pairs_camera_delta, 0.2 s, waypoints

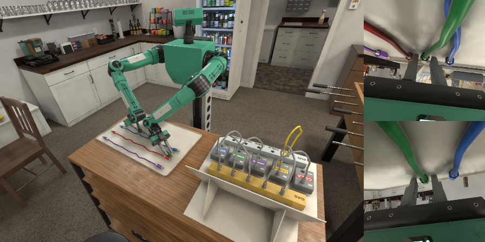R -390 12 1336, -55 21 80, -67 45 -58, 27. L -78 181 1063, 53 83 -17, 78 -40 49, 23. Base. Camera 775, -5 -82 -57

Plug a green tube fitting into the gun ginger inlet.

R: position x=+0 y=+1 z=+1 grip=-27 | L: position x=-1 y=+0 z=-1 grip=-23 | base forward=+0 left=+0 turn_left=+0.0
